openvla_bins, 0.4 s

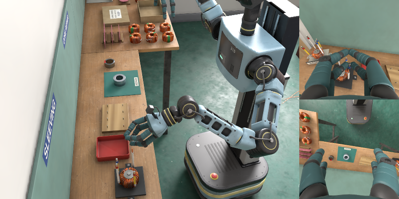R 63 -395 1364, 1 74 67, 29 64 -71, 112, tips 19 -66 131, 19 66 131, -19 66 131, -19 -66 131. L -65 132 1068, -87 48 10, -28 -65 71, 0, tips 19 5 131, 19 -8 131, -19 -8 131, -19 11 132. Base. Camera 1817, -1 -74 -67

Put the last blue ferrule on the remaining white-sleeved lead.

128 128 128 128 128 128 255 128 128 128 128 128 128 128 128 128 128 128 128 128 128 128 128 128 128 1 128 128 128 128 127 128 128 128 128 128 128 128 128 128 128
